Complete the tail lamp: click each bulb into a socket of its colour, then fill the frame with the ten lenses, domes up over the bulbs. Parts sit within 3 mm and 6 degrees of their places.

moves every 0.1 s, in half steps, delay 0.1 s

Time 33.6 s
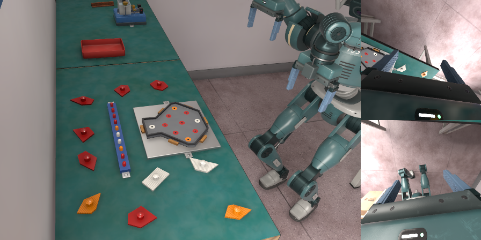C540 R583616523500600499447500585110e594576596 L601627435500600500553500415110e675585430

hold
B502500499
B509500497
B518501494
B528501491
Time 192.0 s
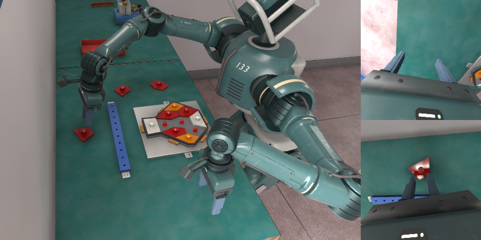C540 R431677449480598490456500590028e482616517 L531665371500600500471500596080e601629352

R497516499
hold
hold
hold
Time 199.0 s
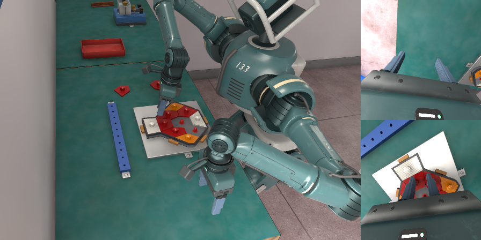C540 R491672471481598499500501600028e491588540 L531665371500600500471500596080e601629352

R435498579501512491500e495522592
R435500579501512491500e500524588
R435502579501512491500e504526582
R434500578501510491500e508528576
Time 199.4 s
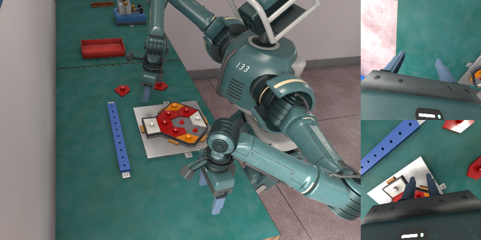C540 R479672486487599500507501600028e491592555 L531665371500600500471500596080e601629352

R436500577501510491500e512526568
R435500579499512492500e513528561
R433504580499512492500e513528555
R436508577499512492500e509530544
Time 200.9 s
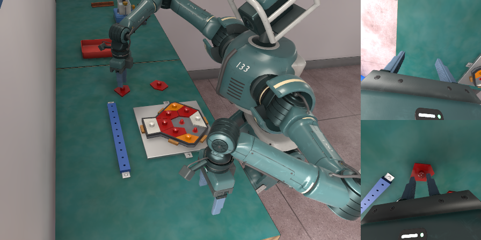C540 R454680517500600500524500597028e493609579 L531665371500600500471500596080e601629352

R501518502
R501532502
R501532504
R501522502
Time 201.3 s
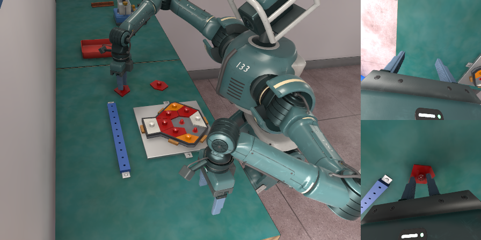C540 R454685517500600500524500597028e492610579 L531665371500600500471500596080e601629352

R500512500
hold
hold
R500500500500500500472
hold
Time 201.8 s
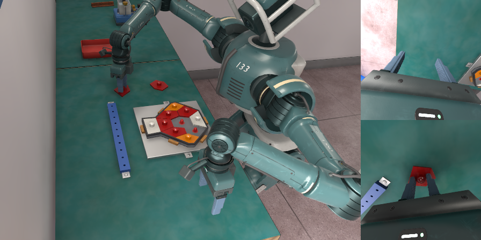C540 R454686517500600500524500597028e492611579 L531665371500600500471500596080e601629352

hold
hold
hold
hold
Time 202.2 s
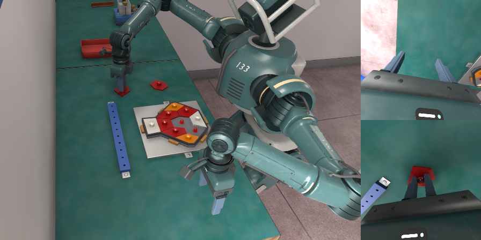C540 R454686517500600500524500597018e492611579 L531665371500600500471500596080e601629352

R500478500
R504454499500496500500
R516438485500480500500
R534436472500462500500e508470493
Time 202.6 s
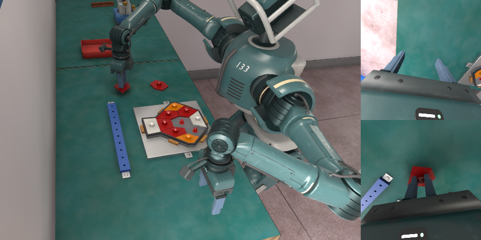C540 R455678516500600500518500598018e493609579 L531665371500600500471500596080e601629352

R556452452500450500500e502470482
R573476439500446500500e494478474
R581494434502446499500e486484465
R583498433499444498500e484486459
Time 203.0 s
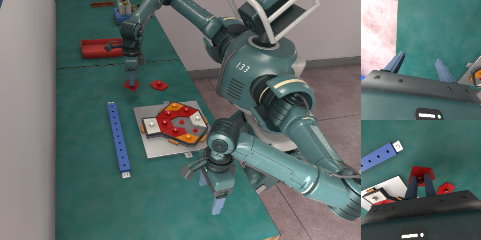C540 R469672504500600500479499598018e492603574 L531665371500600500471500596080e601629352

R583500433499444498500e483484451
R582500431499444498500
R582500431499446498500
R581500432499446498500
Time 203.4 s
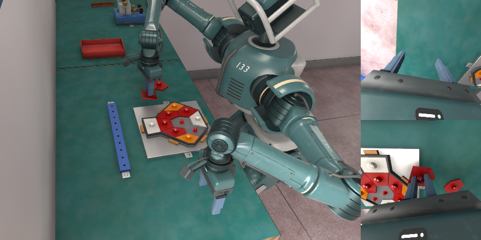C540 R487671489500600501442500581018e488600562 L531665371500600500471500596080e601629352

R581502434500444500500e485486424
R579500434500446500500e489486418
R579498432499446498500e493490412
R581500432499444498500e496494409
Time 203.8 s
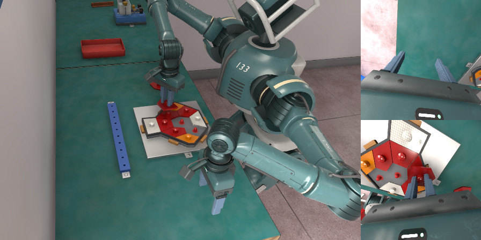C540 R502672476500600501416499555018e486598549 L531665371500600500471500596080e601629352

R581502432497446499500e502498407
R579502434497448499500e508502406
R571506440500452500500e512506409
R559512449500458500500e512510422
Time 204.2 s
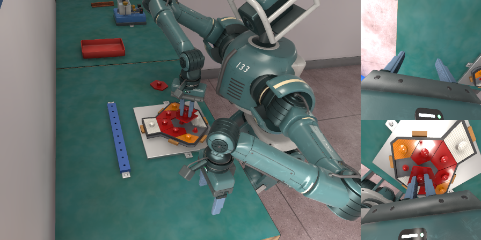C540 R520672462500600501402500518018e487597528 L531665371500600500471500596080e601629352

R539518468499468498500e507512448
R519518484499480498500e502512473
R507512495
hold
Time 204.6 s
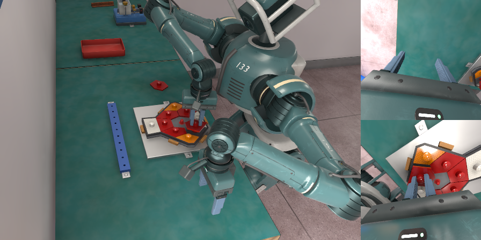C540 R527675455500600501400500497018e488599516 L531665371500600500471500596080e601629352

hold
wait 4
R498508501498500501500
R499516503
R501520502
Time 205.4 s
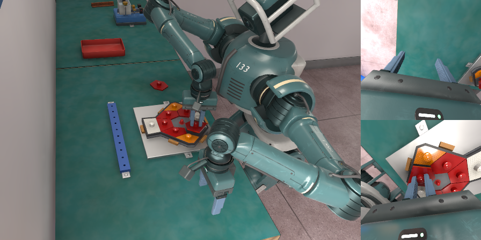C540 R527676455500600500400500497018e488600516 L531665371500600500471500596080e601629352

R501516502
R500512500
R500510500
hold
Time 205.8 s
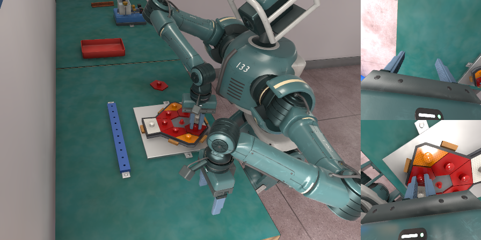C540 R527680456500600500400500497018e487602515 L531665371500600500471500596080e601629352

R500502500
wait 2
R499502498
R501504497
R501504497
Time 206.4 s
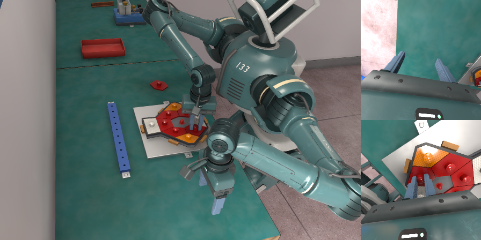C540 R527681456500600500400500497018e487602515 L531665371500600500471500596080e601629352

R499504498498500501510
hold
hold
hold
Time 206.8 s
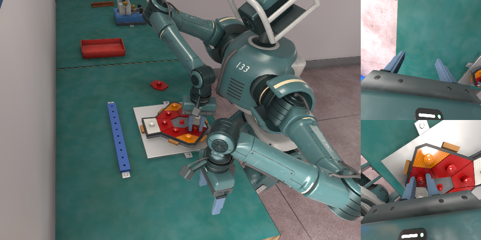C540 R527682455500600499400500497028e487602515 L531665371500600500471500596080e601629352

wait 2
R500478500
R498458505500502500500
R485454532500512500500
R471462563502522499500
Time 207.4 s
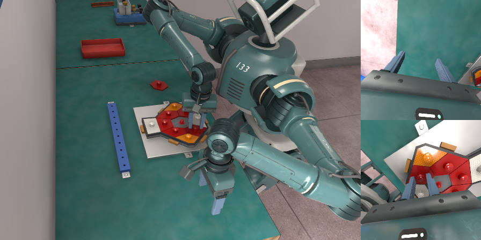C540 R526676456500600499400500499028e487599520 L531665371500600500471500596080e601629352

R461478582502528499500e491480598
R456492590501532502500e495486607
R457498592500532500500e499498612
R457500592500532500500e505506616
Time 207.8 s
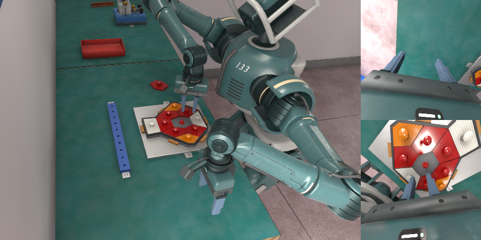C540 R518672474499600499402500521028e486597543 L531665371500600500471500596080e601629352

R455500593502532499500e514512617
R455500593502532499500e523518620
R455500593502532499500e533524618
R454500591503532501500e541530615
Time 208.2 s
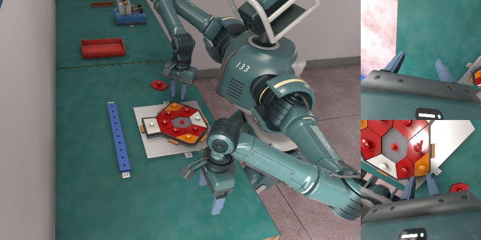C540 R508672495500600499410501543028e491601569 L531665371500600500471500596080e601629352

R455500593501534502500e552536611
R455500593500534500500
R453502594502532499500
R453508589503532501500
